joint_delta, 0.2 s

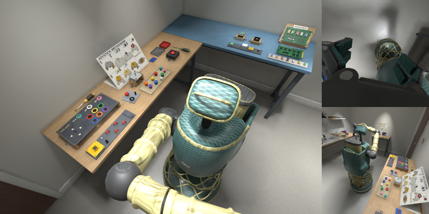R joints 123 -12 107 91 123 97 -70, 350 374 283, 0 0 -100, 0 -100 0, 112. Torso joints 401. Base. Camera 500 115 980, -46 -41 -79, -61 79 -5

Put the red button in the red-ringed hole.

R500501500502500500501500 B499500463
